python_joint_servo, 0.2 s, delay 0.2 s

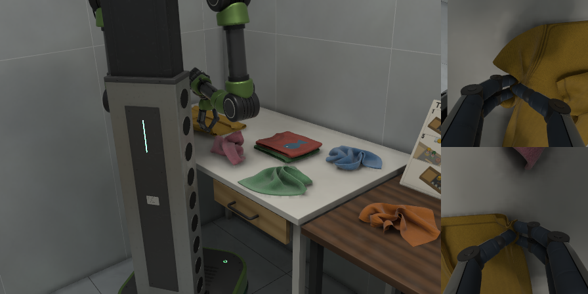R joints -49 -14 115 -36 -95 -101, 313 -32 819, -6 4 -100, -82 57 7, 0, tips 0 -6 141, 12 7 144, -12 7 144. L joints 3 -11 117 15 -73 153, 436 220 845, -6 4 -100, 92 -39 -7, 0, tips 0 5 141, 12 -6 144, -12 -7 145. Torso joints 649. Base. Camera -1365 -681 1479, 87 31 -38, 32 -95 -5
right.servo_j([-0.863, -0.247, 2.012, -0.625, -1.666, -1.766])
right.gripper.move(0.000)
right.move_thumb(0.000, -0.006, 0.141)
right.move_index(0.012, 0.007, 0.144)
right.move_middle(-0.012, 0.007, 0.144)
left.servo_j([0.060, -0.193, 2.041, 0.266, -1.279, 2.676])
left.gripper.move(0.000)
left.move_thumb(0.000, 0.005, 0.141)
left.move_index(0.012, -0.006, 0.144)
left.move_middle(-0.012, -0.007, 0.145)
torso.move(0.649)
base.move(0.000, 0.000, 0.000)

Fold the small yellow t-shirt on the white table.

right.servo_j([-0.760, -0.229, 2.046, -0.572, -1.664, -1.876])
right.move_thumb(0.000, 0.009, 0.133)
right.move_index(0.012, -0.005, 0.138)
right.move_middle(-0.012, -0.006, 0.138)
left.servo_j([-0.013, -0.037, 1.980, 0.289, -1.433, 2.638])
left.move_thumb(0.000, -0.009, 0.134)
left.move_index(0.012, 0.007, 0.138)
left.move_middle(-0.012, 0.006, 0.138)
base.move(0.000, 0.000, 0.001)
